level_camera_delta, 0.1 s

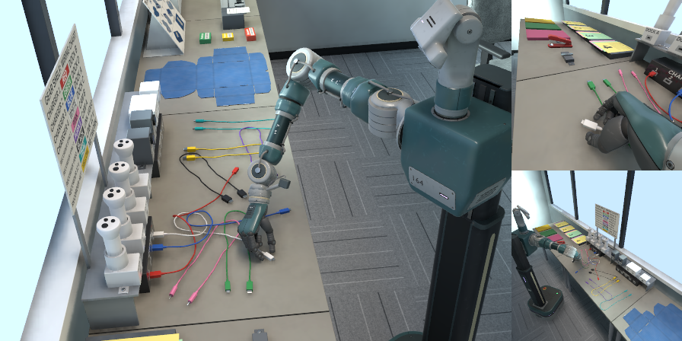R -30 1154 1267, 33 89 -31, -69 0 -72, 15, tips 16 26 125, 16 67 125, 6 44 74, -10 40 66, -21 39 59. Base. Camera 1168, -3 57 82, 100 5 0

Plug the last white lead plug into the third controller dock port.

R502503500500500500495t499505500i500496500m500501500r500500500l500500499 B500500500
